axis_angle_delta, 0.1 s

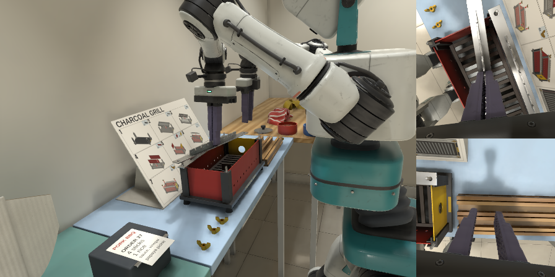R 425 -294 1020, 7 -1 -100, -10 -100 0, 30. L 422 25 1025, 3 11 -99, 97 -26 0, 3. Base. Camera 58 763 1279, 45 -85 -29, -89 -44 -8

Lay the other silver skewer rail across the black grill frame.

right position: 0.0 0.0 0.0; rotation: 0.88 -0.46 0.09 0.1
left position: -2.5 -4.0 0.0; rotation: -0.02 0.00 1.00 10.5; gripper: 0.0
base: 0.0 0.0 0.0
